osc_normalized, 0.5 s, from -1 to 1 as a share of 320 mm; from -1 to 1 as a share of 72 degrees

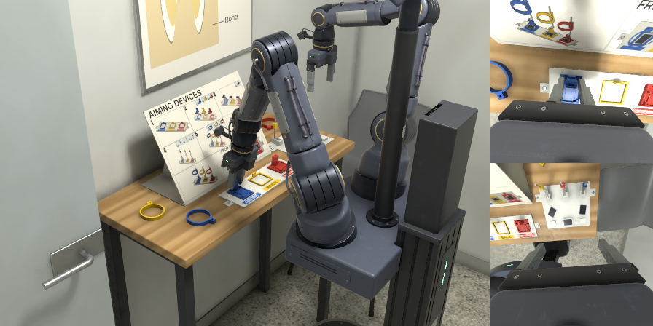R 389 -316 1096, 0 0 -100, -1 -100 0, 106. L 413 98 900, 20 1 -98, -1 -100 -1, 28. Base. Camera -602 1306 1868, 55 -68 -50, -78 -63 0

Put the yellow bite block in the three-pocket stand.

[0.057, 0.018, -0.034, 0.010, -0.010, 0.051, -0.82, 0.000, 0.004, 0.063, 0.002, 0.010, -0.027, 0.40, 0.000, 0.000, 0.000]
